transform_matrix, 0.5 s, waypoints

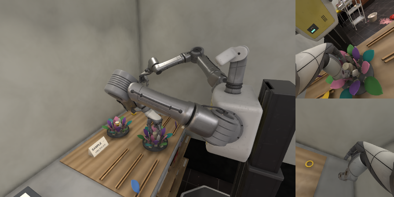R 726 -361 252, 0 0 -100, 96 -26 0, 34, tips 13 16 134, 16 86 135, 7 48 80, -11 44 71. L 432 39 94, 1 0 -100, 100 0 1, 17, tips 15 -28 134, 17 -75 135, 7 -48 68, -11 -47 61. Base. Camera 101 726 641, 44 -81 -38, -88 -47 -3
right matrix: 0.263 0.965 0.001 0.726 0.965 -0.263 -0.003 -0.361 -0.002 0.002 -1.000 0.252; gripper: 0.034; thumb: 0.013 0.016 0.134; index: 0.016 0.086 0.135; middle: 0.007 0.048 0.080; ring: -0.011 0.044 0.071
left matrix: 0.001 1.000 0.005 0.432 1.000 -0.001 0.003 0.039 0.003 0.005 -1.000 0.094; gripper: 0.017; thumb: 0.015 -0.028 0.134; index: 0.017 -0.075 0.135; middle: 0.007 -0.048 0.068; ring: -0.011 -0.047 0.061
base: 0.000 0.000 0.000

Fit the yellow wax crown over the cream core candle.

right matrix: 0.263 0.965 0.001 0.725 0.965 -0.263 -0.003 -0.361 -0.002 0.002 -1.000 0.252; index: 0.016 0.085 0.135; middle: 0.007 0.048 0.079
left matrix: 0.001 1.000 0.004 0.432 1.000 -0.001 0.003 0.039 0.003 0.004 -1.000 0.106; gripper: 0.020; thumb: 0.015 -0.025 0.134; index: 0.017 -0.076 0.135; middle: 0.006 -0.048 0.077; ring: -0.011 -0.044 0.070
base: 0.001 0.000 0.000
